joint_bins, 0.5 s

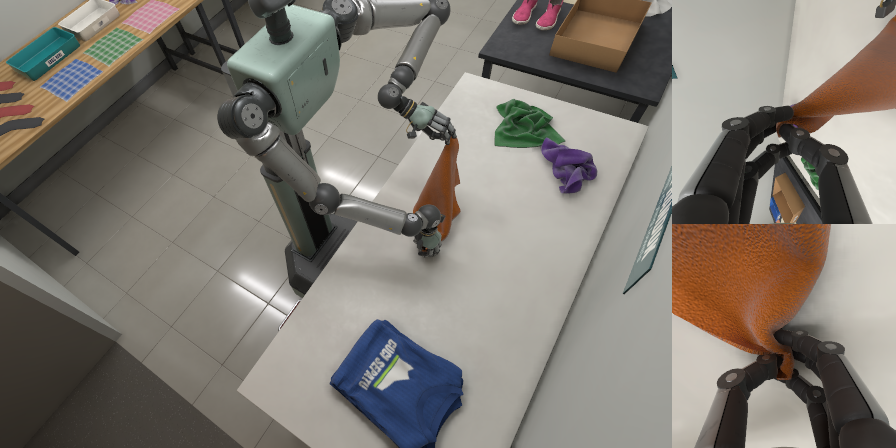R joints 30 -2 -27 49 -44 -73 71, 551 -42 818, 0 0 -100, 100 -7 0, 1, tips 0 -5 142, 23 -1 143, 0 13 147, -23 -12 141. L joints 67 57 -102 142 -2 -94 101, 494 193 1167, 84 15 -52, -52 -4 -85, 1, tips 0 4 143, 23 1 142, 0 -15 149, -23 8 141. Torso joints 933. Base. Camera 873 -750 2266, -39 37 -84, 82 56 -14

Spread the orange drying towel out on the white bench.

109 134 138 178 110 106 142 0 128 128 128 128 128 128 128 128 128 128 128 128 128 128 127 129 127 128 129 0 128 128 128 128 128 128 128 128 128 128 128 128 128 128 128 128
